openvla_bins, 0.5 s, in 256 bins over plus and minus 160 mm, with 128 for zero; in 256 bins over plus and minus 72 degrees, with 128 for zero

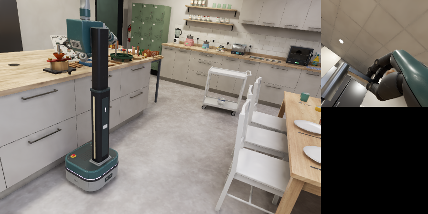R -893 -592 2002, -89 -22 39, 4 -90 -43, 3, tips 16 35 124, 28 53 125, 6 53 124, -10 43 56, -22 42 51. Base. Camera 1478, 11 -92 -38

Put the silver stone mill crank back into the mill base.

128 133 131 128 128 128 0 128 128 128 128 128 128 128 128 128 128 128 128 128 128 128 128 128 128
